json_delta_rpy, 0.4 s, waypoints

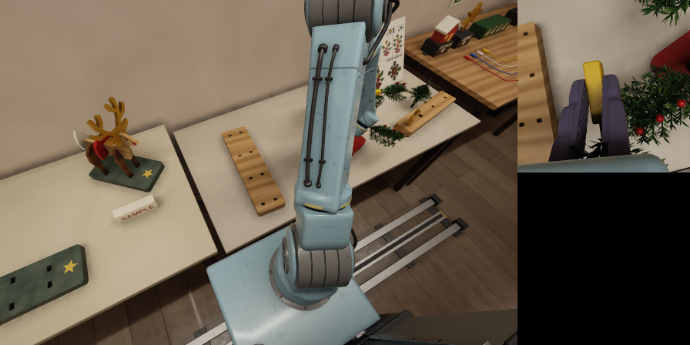R 437 -302 262, 76 -13 -64, -16 -99 0, 13. Base. Camera 3 152 811, 49 -25 -83, -46 -89 0

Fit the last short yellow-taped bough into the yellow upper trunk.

{"arm": {"position": {"x": -21.1, "y": -88.8, "z": 45.1}, "rotation": {"roll": 0.7, "pitch": 6.2, "yaw": -9.7}, "grip": 0.00}}
